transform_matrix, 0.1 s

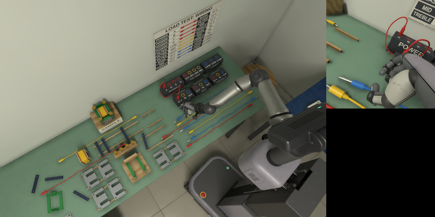R 521 -15 40, 11 47 -88, 98 -19 2, 11, tips 14 23 91, 15 56 92, 6 36 62, -8 34 55. Base. Camera 232 446 1329, 28 -28 -92, -69 -72 1
matrix: 0.156 0.982 0.110 0.521 0.861 -0.189 0.471 -0.015 0.484 0.021 -0.875 0.040; gripper: 0.011; thumb: 0.014 0.023 0.091; index: 0.015 0.056 0.092; middle: 0.006 0.036 0.062; ring: -0.008 0.034 0.055
base: 0.000 0.000 0.000

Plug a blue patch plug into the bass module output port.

matrix: 0.144 0.988 0.060 0.521 0.866 -0.155 0.475 -0.010 0.479 -0.016 -0.878 0.035
